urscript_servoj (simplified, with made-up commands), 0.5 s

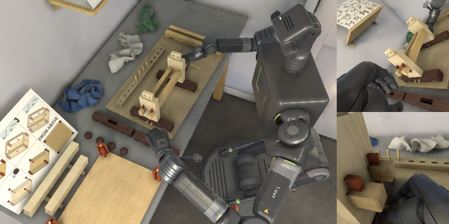R joints -26 39 19 121 50 -42 49, 384 -346 31, 35 59 -73, 86 -51 0, 0, tips 15 37 124, 16 56 126, 7 45 63, -10 43 56, -22 42 51. L joints 63 58 -60 106 112 -45 -50, 471 131 192, 23 -38 -90, -18 89 -42, 26, tips 15 -27 125, 21 -68 126, 4 -67 125, -12 -68 121, -27 -70 109. Torso joints 291. Base. Camera 412 679 1223, 2 -55 -83, -100 2 -3
right: servoj([-0.4579, 0.6829, 0.3331, 2.1069, 0.8698, -0.7402, 0.8615])
right: rq_move(255)
right: set_thumb([0.015, 0.037, 0.124])
right: set_index([0.016, 0.056, 0.126])
right: set_middle([0.007, 0.045, 0.063])
right: set_ring([-0.010, 0.043, 0.056])
right: set_little([-0.022, 0.042, 0.051])
left: servoj([1.0921, 1.0134, -1.0433, 1.8541, 1.9605, -0.7811, -0.8690])
left: rq_move(186)
left: set_thumb([0.015, -0.027, 0.125])
left: set_index([0.021, -0.068, 0.126])
left: set_middle([0.004, -0.067, 0.125])
left: set_ring([-0.012, -0.068, 0.121])
left: set_little([-0.027, -0.070, 0.109])
set_torso([0.291])
set_base([0.000, 0.000, 0.0000])

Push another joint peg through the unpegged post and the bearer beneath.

right: servoj([-0.4419, 0.6750, 0.3191, 2.1107, 0.8496, -0.7509, 0.8729])
right: set_thumb([0.016, 0.046, 0.122])
right: set_index([0.018, 0.046, 0.123])
right: set_middle([0.007, 0.045, 0.062])
right: set_ring([-0.010, 0.044, 0.056])
left: set_ring([-0.012, -0.067, 0.121])
left: set_little([-0.028, -0.069, 0.110])
set_base([0.000, 0.000, 0.0002])
